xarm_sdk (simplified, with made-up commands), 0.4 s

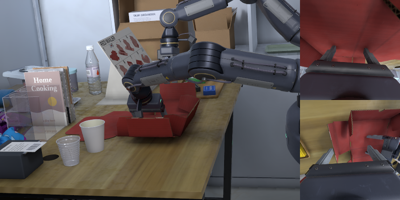R 582 -134 878, 1 22 -98, 1 98 22, 110. L 632 -4 768, -1 -57 -82, 100 -3 0, 90. Base. Camera 160 1603 1296, 27 -93 -26, -96 -25 -10
right.set_servo_cartesian([582.5, -133.7, 878.1, 167.5, 0.3, 179.4])
right.set_gripper_position(850)
left.set_servo_cartesian([632.4, -4.1, 768.3, 179.7, 35.0, 88.2])
left.set_gripper_position(692)
base.move(0.0, 0.0, 0.0)

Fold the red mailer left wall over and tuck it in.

right.set_servo_cartesian([597.8, -124.6, 890.5, 169.6, 2.0, 196.6])
left.set_servo_cartesian([590.8, -24.6, 787.3, 179.7, 27.9, 88.2])
left.set_gripper_position(422)
base.move(0.0, -0.1, 0.0)
